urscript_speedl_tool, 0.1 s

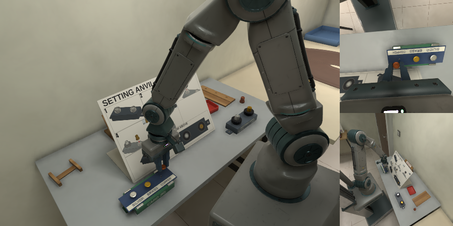R -38 572 501, 0 100 0, -75 0 -66, 18. Base. Camera 647, -1 59 81, 100 2 0

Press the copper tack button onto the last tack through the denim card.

speedl(in_tool([-0.004, 0.021, 0.024, 0.00, 0.00, 0.00]), a=5)
rq_move(254)
set_base([0.000, 0.000, 0.00])
